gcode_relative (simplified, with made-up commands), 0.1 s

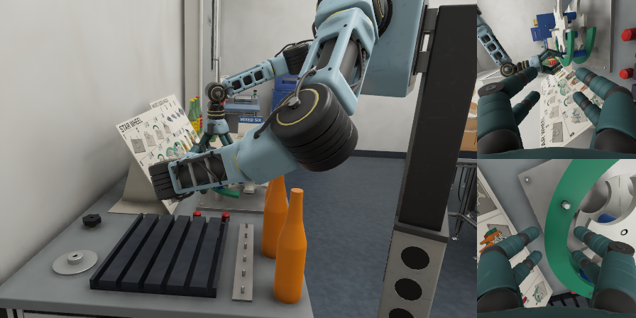R 548 -67 100, -2 -3 -100, -99 -14 2, 41, tips 19 -29 130, 19 29 131, -19 29 131, -19 -28 130. L 388 224 163, 29 -94 -19, 7 22 -97, 46, tips 19 31 131, 19 -31 131, -19 -31 131, -19 31 131. Base. Camera -78 879 426, 47 -83 -29, -86 -50 4

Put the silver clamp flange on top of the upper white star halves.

T1 G91 G1 X-5.8 Y-15.1 Z10.5 A0.0 B0.0 C0.0 S46.2
T1 M100 (index) 0.0 -1.1 0.0
T2 G91 G1 X9.0 Y14.7 Z-6.9 A4.0 B-0.9 C0.6 S45.9
